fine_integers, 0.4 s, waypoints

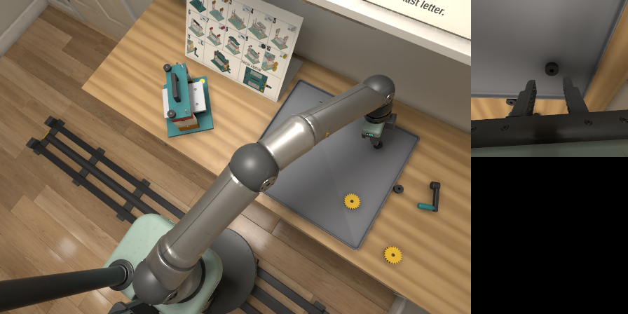R 703 -291 88, 3 -31 -95, 99 13 -1, 38. Base. Camera 267 -207 958, 17 27 -95, 54 -83 -14
70273,-29084,8830,19049,21775,-3144,3787,0,0,0

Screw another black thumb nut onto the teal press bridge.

70838,-31329,6682,17598,22673,-2877,3787,6,34,0
